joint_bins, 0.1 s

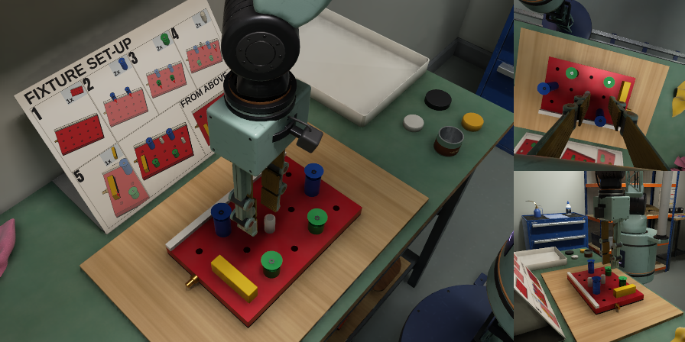R joints -45 27 124 2 28 37, 457 431 153, 0 2 -100, -10 99 2, 48. Torso joints 155. Camera 129 766 823, 45 -45 -77, -72 -69 -1

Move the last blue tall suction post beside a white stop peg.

135 125 134 129 125 116 70 128
